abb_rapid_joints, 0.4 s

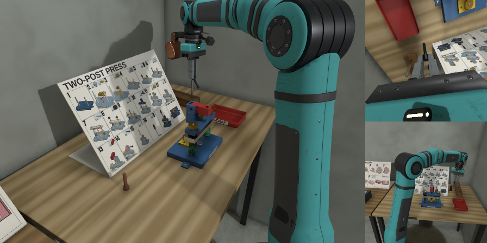R joints 57 10 88 2 90 -36, 435 -556 177, -5 15 -99, 36 93 12, 13. Camera 245 383 530, 20 -84 -51, -97 -24 1
MoveAbsJ [56.8,10.4,88.0,2.4,90.2,-36.3], vmax, fine, tool0;
g_MoveTo 13.4;

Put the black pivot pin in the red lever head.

MoveAbsJ [57.1,10.2,89.4,3.1,99.3,-17.8], vmax, fine, tool0;
g_MoveTo 0.2;
